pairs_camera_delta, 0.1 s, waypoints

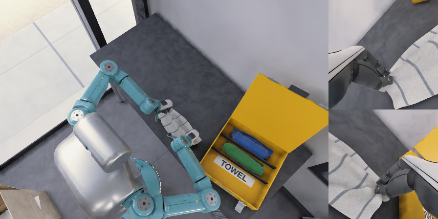R 155 172 1312, 4 39 92, 76 -60 22, 0, tips 15 38 126, 21 52 126, 4 52 126. L 17 8 1382, 4 39 92, -80 57 -20, 0, tips 17 -36 125, 21 -51 126, 3 -48 126. Base. Camera 1339, -4 -39 -92

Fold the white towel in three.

R: position x=-2 y=-2 z=-10 rotation rx=+0.4 ry=+0.4 rz=-0.1 thumb thumb_x=+4 thumb_y=+35 thumb_z=-16 index index_x=-3 index_y=-24 index_z=-11 middle middle_x=+1 middle_y=-12 middle_z=-6 | L: position x=+0 y=-2 z=-10 rotation rx=-0.3 ry=+0.0 rz=+0.2 thumb thumb_x=+2 thumb_y=-31 thumb_z=-14 index index_x=-2 index_y=+23 index_z=-11 middle middle_x=+2 middle_y=+11 middle_z=-6 | base forward=+0 left=+0 turn_left=+0.0
